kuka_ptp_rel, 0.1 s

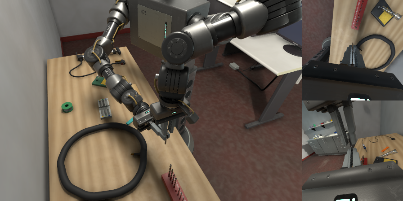R joints 65 -17 -96 67 9 -3 -113, 473 388 207, 17 99 -1, 99 -17 0, 4. L joints -39 137 33 112 -61 26 36, 474 396 244, 0 0 -100, 93 -36 0, 13. Torso joints 767. Base. Camera 816 643 762, -53 -50 -68, -70 72 2

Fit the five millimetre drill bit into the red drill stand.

R: GRIP(0.4)
L: GRIP(0.5)
